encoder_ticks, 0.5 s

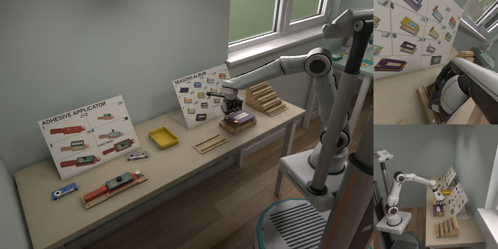R joints -47 16 105 -62 71 85, 531 314 57, 0 1 -100, 82 -58 -1, 7, tips 25 44 154, 26 83 157, 9 62 98, -14 57 88, -30 56 79. Torso joints 378. Base. Camera -726 951 924, 80 -24 -54, -32 -95 -4
1518,2231,3240,1341,2856,3009,7,25,44,154,26,83,157,9,62,98,-14,57,88,-30,56,79,378,0,0,2048

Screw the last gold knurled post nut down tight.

1544,2467,2889,1306,3433,3188,0,25,50,152,27,78,154,9,62,92,-14,59,81,-30,58,74,378,0,0,2048
